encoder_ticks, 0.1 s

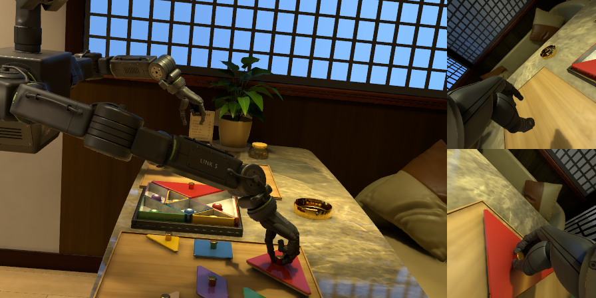R joints 87 36 -109 60 76 -37 36, 699 -274 38, 0 0 -100, 100 1 0, 7, tips 13 28 104, 20 47 105, 5 48 105, -9 33 52, -18 33 47. L joints 115 92 -108 123 69 -60 37, 472 380 201, 10 0 -99, -99 0 -10, 25, tips 12 -13 104, 13 -66 105, 5 -37 62, -8 -34 55, -18 -33 50. Torso joints 626. Base. Camera 504 -1380 539, 4 97 -23, 99 -2 10
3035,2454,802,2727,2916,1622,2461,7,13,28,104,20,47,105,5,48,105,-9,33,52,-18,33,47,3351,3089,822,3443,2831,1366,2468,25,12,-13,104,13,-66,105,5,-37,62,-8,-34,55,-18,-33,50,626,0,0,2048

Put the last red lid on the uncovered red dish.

3087,2474,808,2767,2931,1574,2456,0,14,40,100,19,42,103,5,43,102,-9,33,50,-17,33,46,3350,3090,821,3444,2829,1367,2468,25,13,-14,104,13,-66,105,5,-37,62,-8,-34,55,-18,-33,50,627,0,0,2048
